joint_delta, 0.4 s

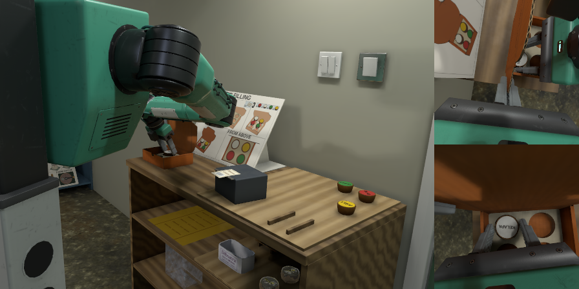R joints 69 -3 -87 66 -140 87 95, 686 94 838, 44 -19 -88, -39 -92 0, 52. L joints 69 14 -53 45 -102 99 -94, 751 135 906, -21 -35 -91, -87 49 1, 2. Torso joints 639. Base. Camera -553 -598 1216, 90 35 -24, 37 -93 3

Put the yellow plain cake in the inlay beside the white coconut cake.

R517543512612516568530500 L500500500499500500500503 B500500500
